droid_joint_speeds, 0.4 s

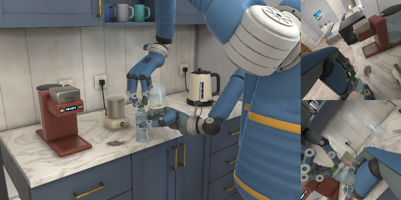R joints 72 14 55 101 -30 77 27, 671 136 95, 50 86 -14, 87 -50 0, 50, tips 27 34 198, 37 110 200, 7 110 200, -22 110 194. L joints 124 -9 28 79 133 80 -28, 675 147 195, 0 0 -100, 21 -98 0, 22, tips 25 -48 198, 42 -96 200, 11 -97 200, -18 -69 90. Torso joints 409. Camera -302 845 545, 76 -59 -28, -61 -79 -1

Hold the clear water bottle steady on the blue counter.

[0.00, 0.00, 0.00, 0.00, 0.00, 0.00, 0.00, 0.77, 0.000, 0.000, 0.000, 0.000, 0.000, 0.000, 0.000, 0.000, 0.000, 0.000, 0.000, 0.000, 0.00, -0.01, 0.01, 0.00, 0.00, 0.00, 0.01, 0.95, 0.000, 0.000, 0.000, 0.000, 0.000, 0.000, 0.000, 0.000, 0.000, 0.000, 0.000, 0.000, 0.000]
